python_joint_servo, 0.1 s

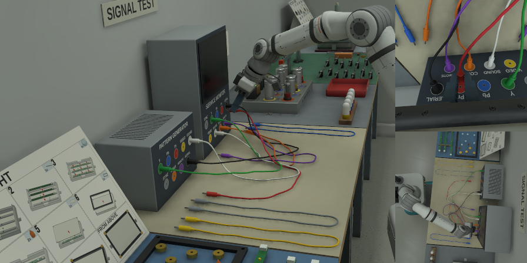R joints 37 27 84 21 43 -41, 632 -365 117, 51 -7 -86, 15 99 0, 11. Torso joints 259. Camera 380 1316 631, 21 -92 -33, -98 -20 -7
arm.servo_j([0.650, 0.476, 1.465, 0.374, 0.753, -0.718])
arm.gripper.move(0.011)
torso.move(0.259)

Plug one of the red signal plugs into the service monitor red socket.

arm.servo_j([0.651, 0.493, 1.443, 0.372, 0.754, -0.717])
arm.gripper.move(0.000)
